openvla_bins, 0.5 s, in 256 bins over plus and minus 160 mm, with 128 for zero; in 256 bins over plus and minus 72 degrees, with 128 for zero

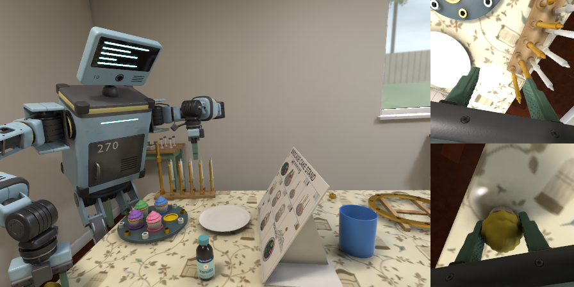R -395 373 549, 6 98 20, 83 -16 54, 49. L -88 51 1026, 7 98 19, -7 -19 98, 66. Base. Camera 470, -6 -98 -19

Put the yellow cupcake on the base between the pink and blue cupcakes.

127 109 124 128 127 127 112 128 128 128 128 128 128 152 128 128 128
